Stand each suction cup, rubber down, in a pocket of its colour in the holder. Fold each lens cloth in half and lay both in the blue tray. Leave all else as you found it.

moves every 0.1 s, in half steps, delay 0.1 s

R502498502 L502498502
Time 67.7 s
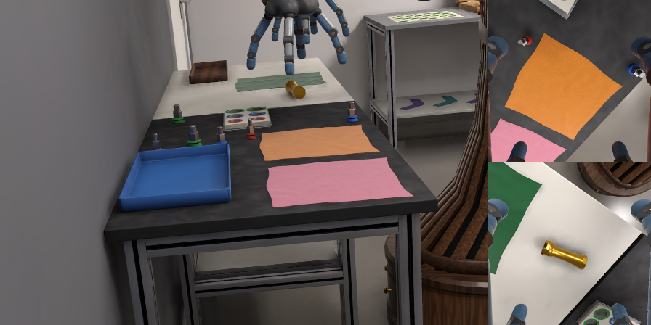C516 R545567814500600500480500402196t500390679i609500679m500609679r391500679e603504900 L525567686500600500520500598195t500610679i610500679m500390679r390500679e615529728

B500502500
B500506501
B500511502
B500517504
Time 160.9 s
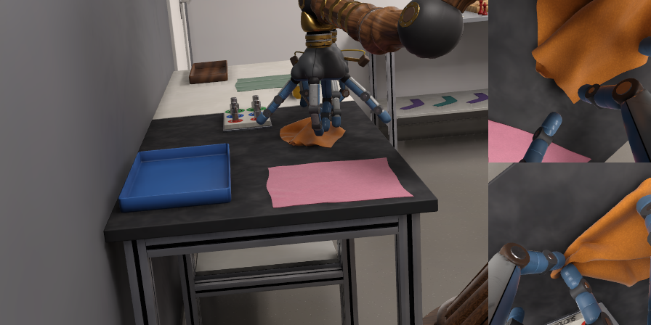C516 R539605710486599500404487474000t500479676i615500677m500498673r384500677e596489791 L536602653497600491532510594038t500529679i646500658m500471679r355500658e578539563

L505528482
L503526490
L500518496
L502508500
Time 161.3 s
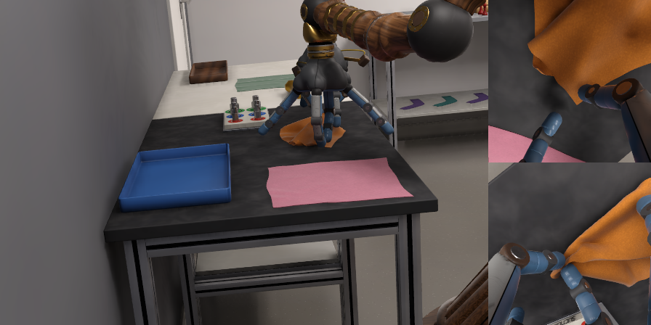C516 R540605710486599500404487474000t500479676i615500677m500498673r384500677e596489791 L536608651497600491532509594038t500529679i646500658m500471679r355500658e581541562

L502504498
hold
Lt500502501
hold
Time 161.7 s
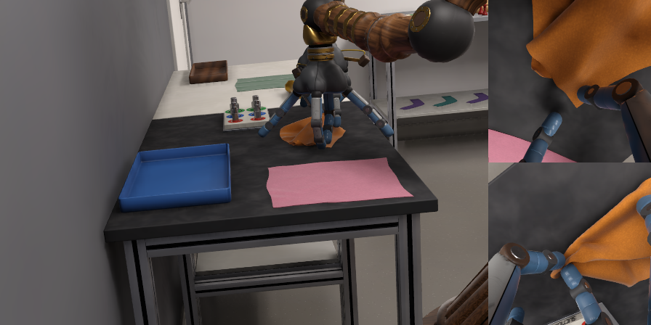C516 R540605710486599500404487474000t500479676i615500677m500498673r384500677e596489791 L536608651497600492532509594037t500527678i646500658m500471679r355500658e581541562

Lt500503501
hold
L502504496
L504504498
L508506499
L516504499t500503502
L530504498e506504498
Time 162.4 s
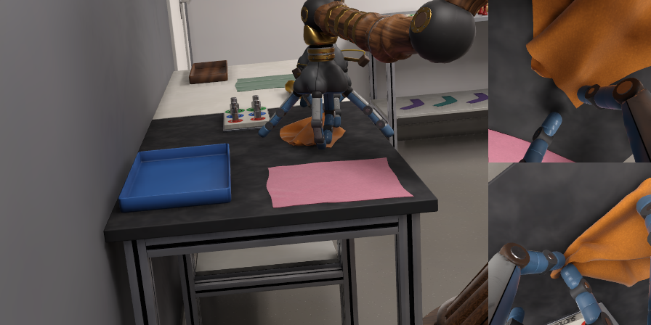C516 R539605710486599500404487474000t500479676i615500677m500498673r384500677e596489791 L537608651497600492531509595036t500527678i646500658m500471679r355500658e582541561

L542504499e512506497
L548504500498500500500t500506503e520510499
L554504504498498500500t500507503e524512504
L556504506e524512506
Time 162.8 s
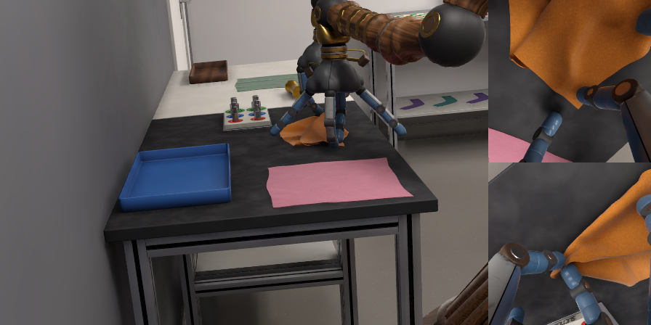C516 R539605710486599500404487474000t500479676i615500677m500498673r384500677e596489791 L546608651496600492530509595035t500526678i646500658m500471679r355500658e587543560

L554504508498500498500t500508503e522510508
L553504510t500509504e519510509
L555504514e519510511
L553504516498500500500t500509504e517510513
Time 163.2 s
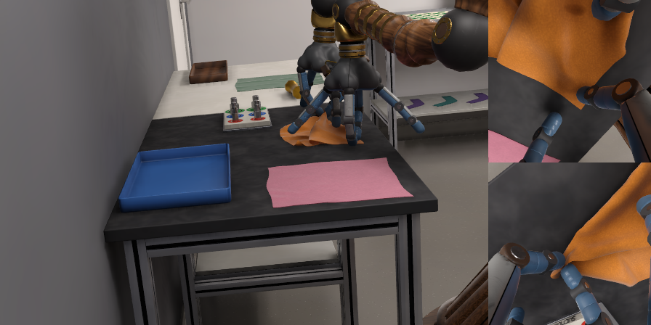C516 R539605710486599500404487474000t500479676i615500677m500498673r384500677e596489791 L556608654497600492529509595036t500526678i646500658m500471679r355500658e592546561

L551504518t500510504e515508515
L547504517498500498500e515508517
L539506515t500511504e511506515
L527506510500500498500
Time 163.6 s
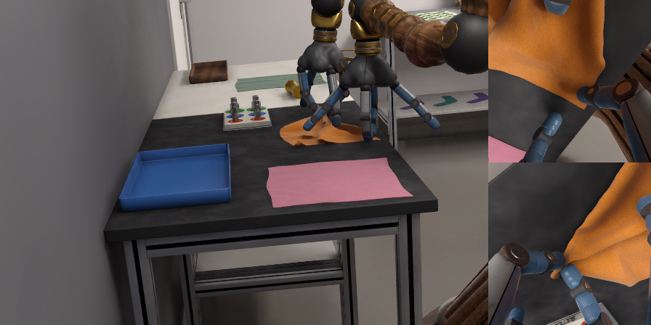C516 R540605710486599500404487474000t500479676i615500677m500498673r384500677e596489791 L565608658497600491528509595036t500526678i646500658m500471679r355500658e595547564

L520504507t500512505
L514498503
L510492501t500513505
L506484500498502500500
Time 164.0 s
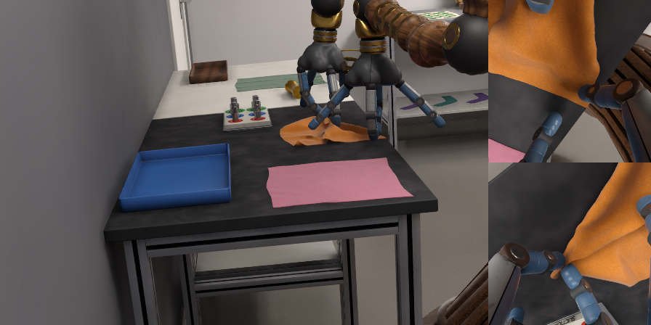C516 R540605710486599500404487474000t500479676i615500677m500498673r384500677e596489791 L567607658497600492528509596042t500533681i646500658m500471679r355500658e596548564

L502476500498504500500t500506502
L498470498500512502500t500496499
L492468495500520502500t500491497
L484472493500528502500t500491497e457480489
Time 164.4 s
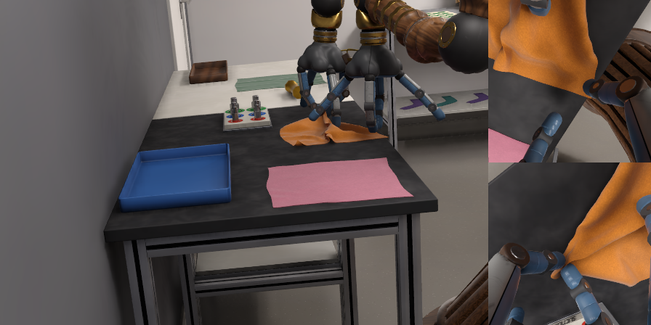C516 R540605710486599500404487474000t500479676i615500677m500498673r384500677e596489791 L566601659496600491537510592043t500534681i646500658m500471679r355500658e593547564

L475480490500534502500e449474484
L469488490500534502500t500498499e451474482
L467494490500534502500
L467498490500534502500
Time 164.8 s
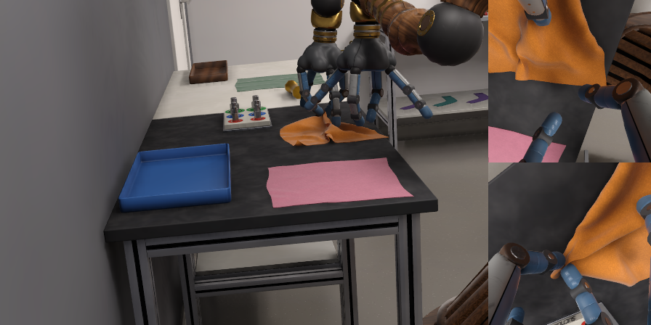C516 R539605710486599500404487474000t500479676i615500677m500498673r384500677e596489791 L559599657491599493560511579038t500529679i646500658m500471679r355500658e582541560

L467498490500534502500
L467496490502534502500
L467498490502534502500e457468479
L466500494500534502500e455468485
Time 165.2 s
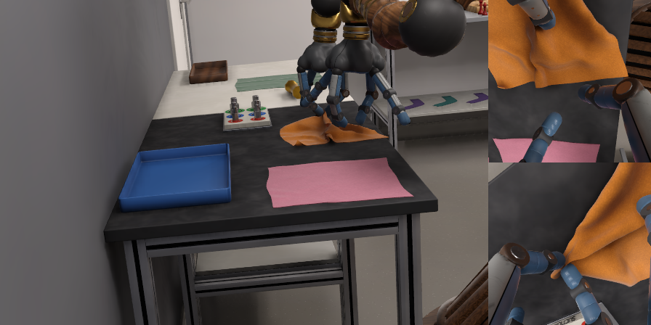C516 R540605710486599500404487474000t500479676i615500677m500498673r384500677e596489791 L551598655488599495579512561038t500529679i646500658m500471679r355500658e573535555

L472502502500534502500e462472493
L483506511500532502500e470478500
L495508514500528502500e478484504
L503506514502520500500e485490507
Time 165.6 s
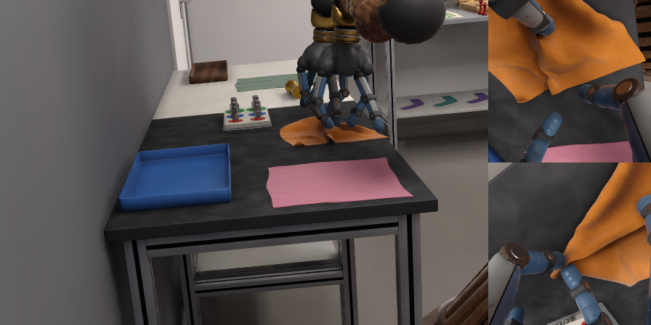C516 R539605710486599500404487474000t500479676i615500677m500498673r384500677e596489791 L546600657486599498591514539038t500529679i646500658m500471679r355500658e566530555

L503502510502510500500
L502500502
hold
hold
L500500500500504498500t500501500m500499500
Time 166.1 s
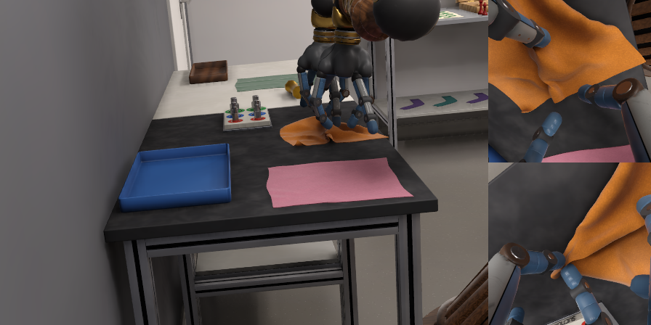C516 R540605710486599500404487474000t500479676i615500677m500498673r384500677e596489791 L547600659486599499593514535038t500529679i646500658m500471679r355500658e566529555

L498502504500506496500t500507500m500493500
L495504508499508492500t500507500
L497506512499508490500
L495506514501508490500t500502500
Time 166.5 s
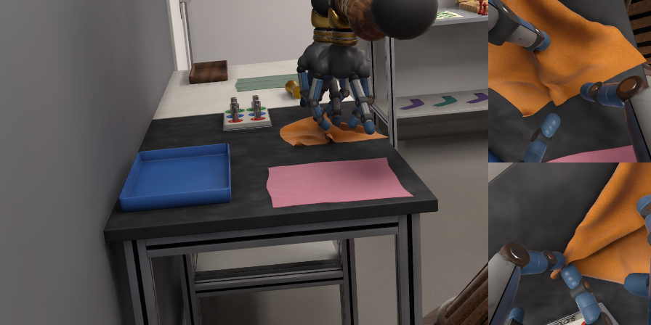C516 R540605710486599500404487474000t500479676i615500677m500498673r384500677e596489791 L546601660490600499595510530050t500535679i646500658m500466679r355500658e564528558

L497504512501510492500
L497502508500508494500
L498502506500506494500
hold
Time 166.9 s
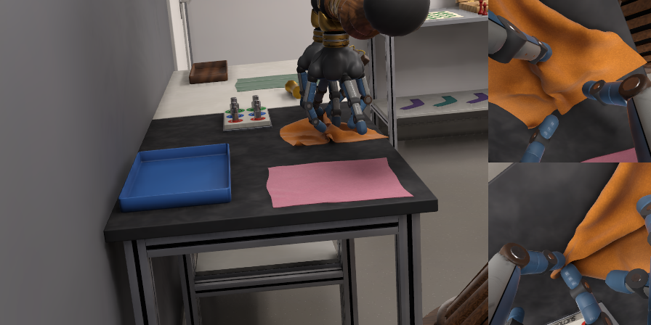C516 R539605710486599500404487474000t500479676i615500677m500498673r384500677e596489791 L545603663496600499597504524052t500536679i646500658m500464679r355500658e562527561

hold
hold
hold
L502506498
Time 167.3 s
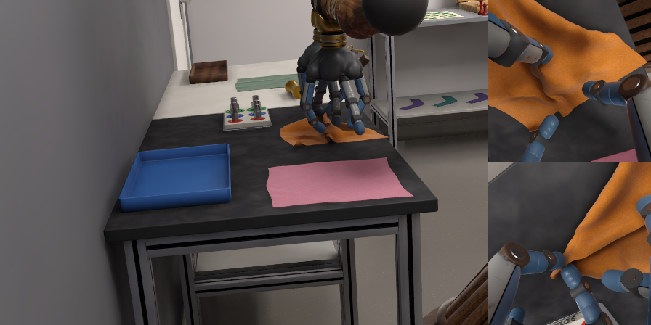C516 R540605710486599500404487474000t500479676i615500677m500498673r384500677e596489791 L545603663497600499597503523052t500536679i646500658m500464679r355500658e562527561

L502516498
L502522498
L502522498e500500504
L502518498
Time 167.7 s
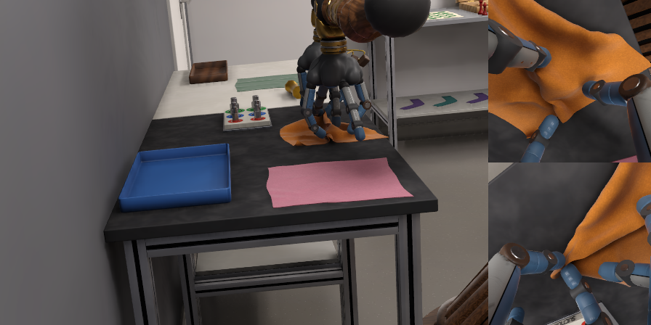C516 R539605710486599500404487474000t500479676i615500677m500498673r384500677e596489791 L545607663498600499597503523052t500536679i646500658m500464679r355500658e563528561

L502512498
hold
hold
L498504498t500498500m500503500
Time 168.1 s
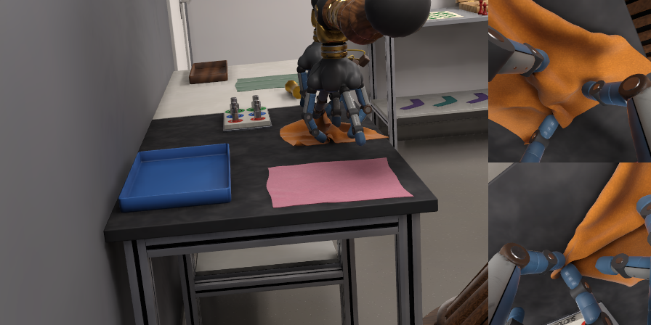C516 R540605710486599500404487474000t500479676i615500677m500498673r384500677e596489791 L545609663498600499597502523052t500535678i646500658m500464679r355500658e563528561

L494508498t500496500m500505500
L492508497m500505500
L492508497t500495500m500506500
L490508497t500494500m500506500
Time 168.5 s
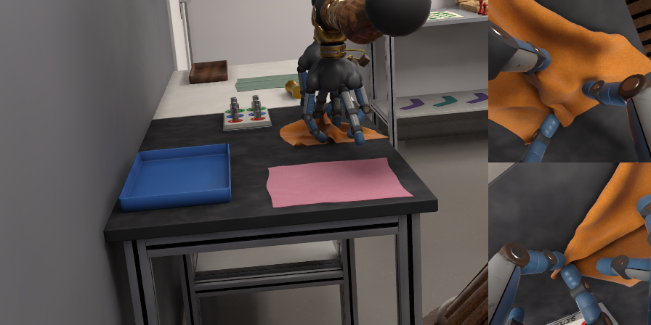C516 R540605710486599500404487474000t500479676i615500677m500498673r384500677e596489791 L544608663499600500597501523049t500536680i646500658m500467679r355500658e563528561

L488508497m500506499
Lt500492499m500507499
Lt500491498m500506499
Lt500490498m500505500
